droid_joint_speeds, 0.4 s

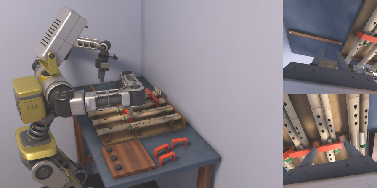R joints 93 21 -98 98 -89 83 83, 422 -36 84, 1 0 -100, -10 -99 0, 87. L joints 113 61 -113 103 -74 94 34, 398 307 147, -17 2 -98, -10 -100 0, 40. Torso joints 363. Base. Camera -226 -1457 988, 41 79 -45, 89 -46 0

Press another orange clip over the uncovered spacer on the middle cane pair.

[0.23, 0.30, 0.10, 0.16, 0.16, 0.23, 0.46, 0.21, 0.00, 0.00, 0.00, 0.00, 0.00, 0.00, 0.00, 0.64, 0.000, 0.000, 0.000, 0.000]
